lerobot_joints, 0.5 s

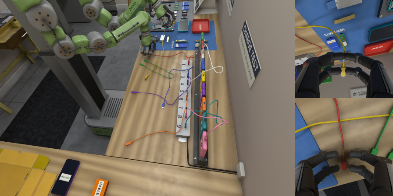R joints -40 3 57 41 135 124 -74, 455 109 10, 3 -1 -100, -33 -94 0, 21, tips 18 -19 131, 18 18 131, -18 19 131, -18 -18 130. L joints 10 5 25 102 147 122 24, 600 250 137, 56 -5 -82, 28 95 13, 0, tips 18 6 130, 18 -5 131, -18 -13 129, -18 11 130. Torso joints 676. Base. Camera 708 -840 756, -21 59 -78, 98 17 -14
{"right_j1.pos": -40.1, "right_j2.pos": 2.7, "right_j3.pos": 57.3, "right_j4.pos": 40.7, "right_j5.pos": 135.4, "right_j6.pos": 123.8, "right_j7.pos": -74.2, "right_grip.pos": 17, "right_thumb_x.pos": 18.3, "right_thumb_y.pos": -18.5, "right_thumb_z.pos": 130.8, "right_index_x.pos": 18.4, "right_index_y.pos": 18.5, "right_index_z.pos": 130.7, "right_middle_x.pos": -18.4, "right_middle_y.pos": 18.6, "right_middle_z.pos": 130.6, "right_ring_x.pos": -18.4, "right_ring_y.pos": -18.3, "right_ring_z.pos": 130.5, "left_j1.pos": 9.7, "left_j2.pos": 5.0, "left_j3.pos": 25.2, "left_j4.pos": 101.8, "left_j5.pos": 146.5, "left_j6.pos": 121.7, "left_j7.pos": 23.5, "left_grip.pos": 0, "left_thumb_x.pos": 18.3, "left_thumb_y.pos": 6.4, "left_thumb_z.pos": 130.5, "left_index_x.pos": 18.4, "left_index_y.pos": -5.5, "left_index_z.pos": 131.0, "left_middle_x.pos": -18.4, "left_middle_y.pos": -12.5, "left_middle_z.pos": 128.7, "left_ring_x.pos": -18.4, "left_ring_y.pos": 10.8, "left_ring_z.pos": 129.7, "t1.pos": 676.0, "forward.pos": 0.0, "left.pos": 0.0, "turn_left.pos": 0.0}

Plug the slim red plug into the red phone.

{"right_j1.pos": -40.0, "right_j2.pos": 2.9, "right_j3.pos": 54.8, "right_j4.pos": 41.3, "right_j5.pos": 137.2, "right_j6.pos": 121.0, "right_j7.pos": -72.4, "right_grip.pos": 5, "right_thumb_x.pos": 18.3, "right_thumb_y.pos": -10.7, "right_thumb_z.pos": 130.8, "right_index_x.pos": 18.4, "right_index_y.pos": 10.4, "right_index_z.pos": 130.8, "right_middle_x.pos": -18.4, "right_middle_y.pos": 11.0, "right_middle_z.pos": 130.7, "right_ring_x.pos": -18.4, "right_ring_y.pos": -10.3, "right_ring_z.pos": 130.8, "left_j1.pos": 9.7, "left_j2.pos": 5.1, "left_j3.pos": 25.1, "left_j4.pos": 101.7, "left_j5.pos": 146.6, "left_j6.pos": 121.6, "left_j7.pos": 23.6, "left_grip.pos": 0, "left_thumb_x.pos": 18.5, "left_thumb_y.pos": -15.4, "left_thumb_z.pos": 110.6, "left_index_x.pos": 18.4, "left_index_y.pos": 26.9, "left_index_z.pos": 98.8, "left_middle_x.pos": -18.4, "left_middle_y.pos": 17.9, "left_middle_z.pos": 103.7, "left_ring_x.pos": -18.4, "left_ring_y.pos": -20.1, "left_ring_z.pos": 102.7, "t1.pos": 676.0, "forward.pos": 0.0, "left.pos": 0.0, "turn_left.pos": 0.0}
